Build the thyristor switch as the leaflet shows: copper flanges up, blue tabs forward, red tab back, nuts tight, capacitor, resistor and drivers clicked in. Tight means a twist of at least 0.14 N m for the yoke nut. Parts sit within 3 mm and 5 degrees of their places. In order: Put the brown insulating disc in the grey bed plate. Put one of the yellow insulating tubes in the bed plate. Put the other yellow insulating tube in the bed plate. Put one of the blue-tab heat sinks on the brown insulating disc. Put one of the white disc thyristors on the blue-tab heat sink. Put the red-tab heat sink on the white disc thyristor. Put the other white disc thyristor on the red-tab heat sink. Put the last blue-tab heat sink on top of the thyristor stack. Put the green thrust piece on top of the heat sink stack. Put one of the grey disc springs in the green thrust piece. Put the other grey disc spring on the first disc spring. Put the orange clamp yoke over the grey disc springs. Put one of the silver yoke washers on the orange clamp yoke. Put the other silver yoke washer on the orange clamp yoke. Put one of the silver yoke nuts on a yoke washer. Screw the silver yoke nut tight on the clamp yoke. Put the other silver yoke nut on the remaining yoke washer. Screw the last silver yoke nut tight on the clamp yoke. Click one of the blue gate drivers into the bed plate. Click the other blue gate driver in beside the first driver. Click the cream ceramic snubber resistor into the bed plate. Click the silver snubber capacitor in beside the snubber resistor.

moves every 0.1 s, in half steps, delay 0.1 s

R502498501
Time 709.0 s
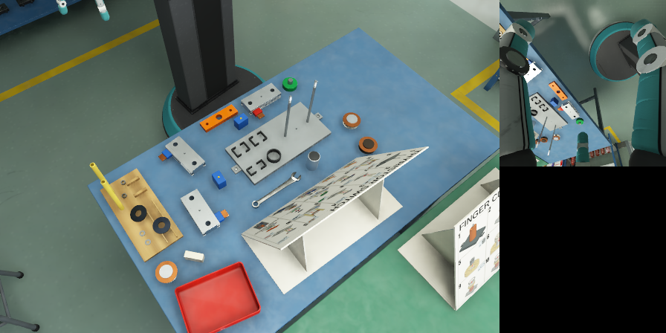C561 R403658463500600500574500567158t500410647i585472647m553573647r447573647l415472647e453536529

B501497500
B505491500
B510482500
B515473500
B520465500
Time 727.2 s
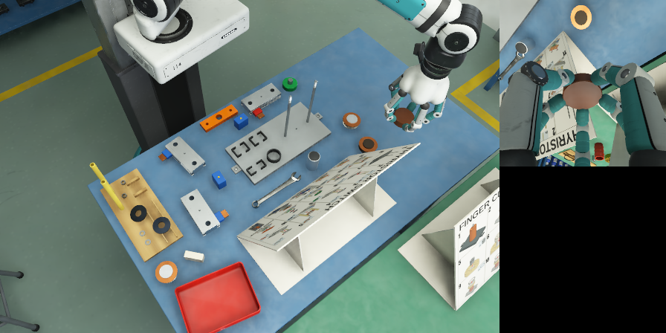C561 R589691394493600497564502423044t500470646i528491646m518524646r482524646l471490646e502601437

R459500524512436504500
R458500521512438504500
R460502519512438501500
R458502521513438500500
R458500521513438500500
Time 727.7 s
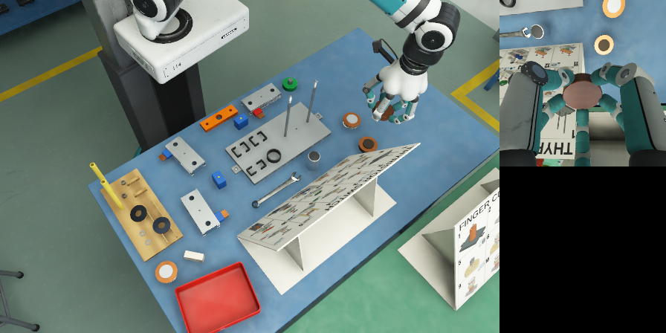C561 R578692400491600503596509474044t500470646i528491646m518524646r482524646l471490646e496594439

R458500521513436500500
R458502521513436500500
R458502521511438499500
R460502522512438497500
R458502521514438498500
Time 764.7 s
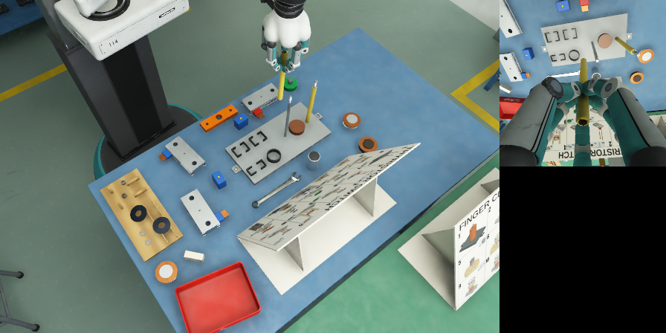C561 R521671418499600499591500458007t500489646i510496646m507510646r493509646l490496647e434582465

R527504511
R511504506501498498500
R500500503i479505486l522508484
hold
hold
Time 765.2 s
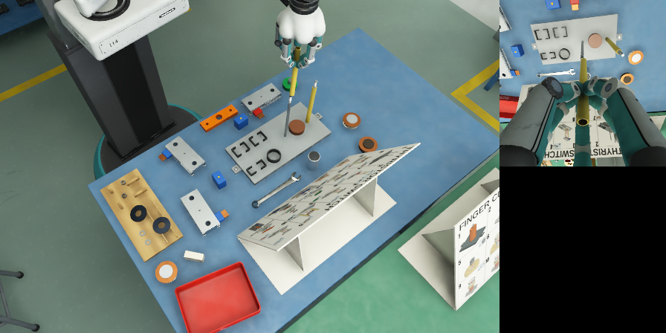C561 R525672420500600499592500460007t500489646i510496646m507510646r493509646l489497647e437584465

hold
hold
R496496499
R494496498
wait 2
Ri480506486l523506484
hold
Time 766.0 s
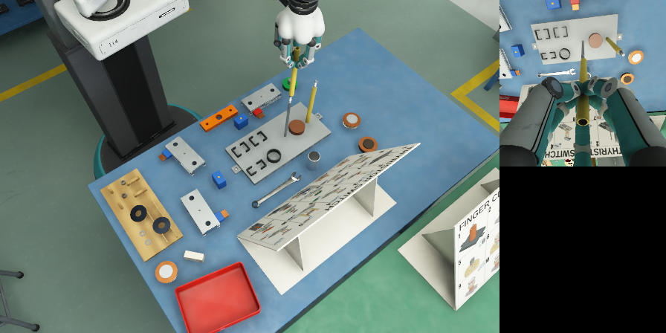C561 R525672419500600499592499460007t500489646i510496646m507510646r493509646l489497647e437583465

hold
R496500502499500502500
R496502502
R496506502
R496508499
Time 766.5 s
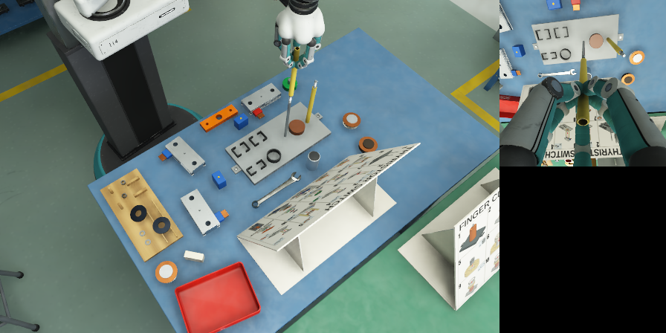C561 R525672420499600499592500460007t500489646i511496646m507510646r493509646l490497647e437584465

R497510500
R497510500
R497508500
R496506499
hold
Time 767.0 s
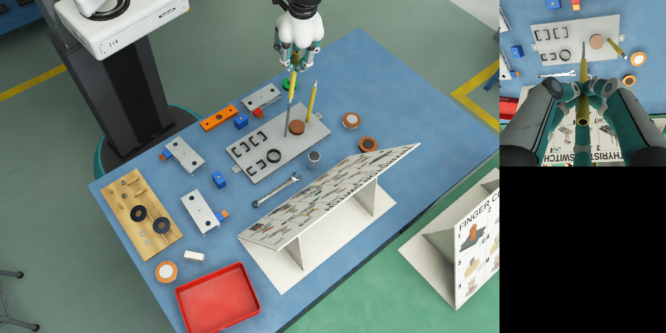C561 R525675420499600499592500460007t500489646i511496646m507510646r493509646l490497647e438584465

hold
hold
R497520500
R497544500
R497560500
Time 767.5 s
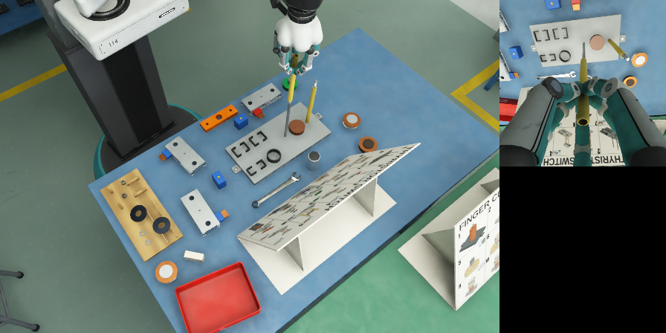C561 R525681420499600499592500460007t500489646i511497646m507510646r493509646l490497647e439585464

R497564500
R497568500
R496570502
R496570502
R497568500
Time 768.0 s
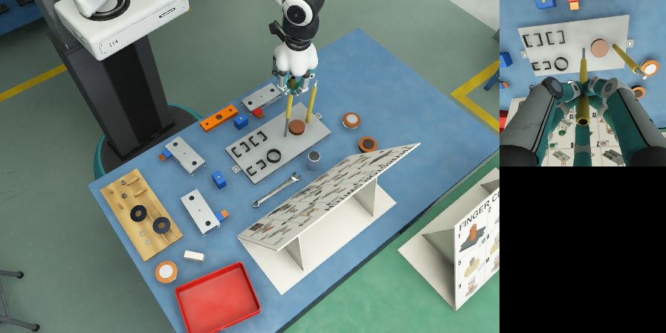C561 R525698420499600499592500460007t500489646i511497646m507510646r493509646l490497647e443589462

R496568499
R496568499
R497560500498500499500
R497550500
R496534502i480505487m487483486l523508483
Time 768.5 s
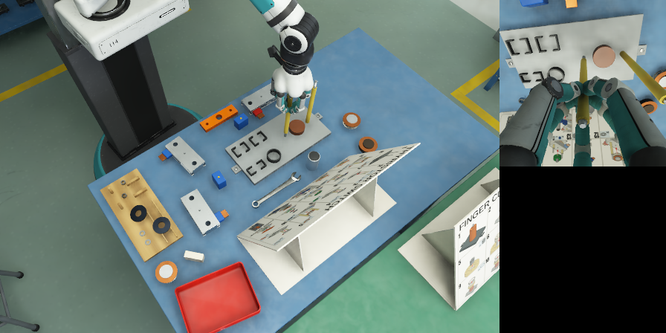C561 R525718420499600498592500460007t500489646i511497646m507510646r493509646l490497647e451596458

R497520500
hold
R497500500
hold
Rl523506484
Rt500511493i484504490m489487490r511488490l518504488
Rt500504498i494501497m496495497r504496497l506502497
Rt500499500i501500500m500501500r500501500l500501500
Rl499500500
Rt500499500m500500499r500500499
Ri501500499m501500499r500500499l499500499
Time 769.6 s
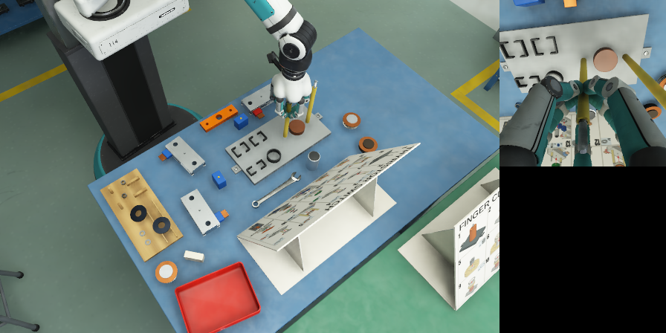C561 R525721420500600498592500460011t500487646i513496647m508511646r491511646l487497647e452597458

Rt500497499i503499499m502502499r498502499l498499499
Rt500492500i507497500m504506500r496506500l492497499
Rt500492500i508497500m505507500r495508500l491497499
Ri505498501m503504501r497505501l494498500
Rr499502501
Rm500500501
